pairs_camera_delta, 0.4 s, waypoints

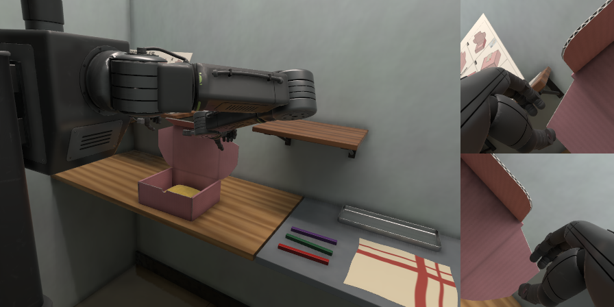R -24 -35 1021, 18 68 71, 27 -73 62, 29, tips 12 19 104, 17 60 105, 3 60 105, -10 60 102, -23 62 91. L -301 -115 1182, 22 60 76, -40 77 -49, 26, tips 13 -20 104, 18 -59 105, 3 -58 105, -10 -59 102, -23 -61 92. Base. Camera 528, 7 -95 -29

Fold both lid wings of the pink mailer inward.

R: position x=+26 y=-13 z=+33 rotation rx=+1.3 ry=+8.8 rz=+6.2 grip=-1 thumb thumb_x=+0 thumb_y=+0 thumb_z=+0 index index_x=+0 index_y=+0 index_z=+0 middle middle_x=+0 middle_y=+0 middle_z=+0 ring ring_x=+0 ring_y=+0 ring_z=+0 little little_x=+0 little_y=+0 little_z=+0 | L: position x=+8 y=-2 z=+25 rotation rx=-4.4 ry=-2.7 rz=+1.1 grip=-1 thumb thumb_x=+0 thumb_y=+0 thumb_z=+0 index index_x=+0 index_y=+0 index_z=+0 middle middle_x=+0 middle_y=+0 middle_z=+0 ring ring_x=+0 ring_y=+0 ring_z=+0 little little_x=+0 little_y=+0 little_z=+0 | base forward=+0 left=+0 turn_left=+0.0
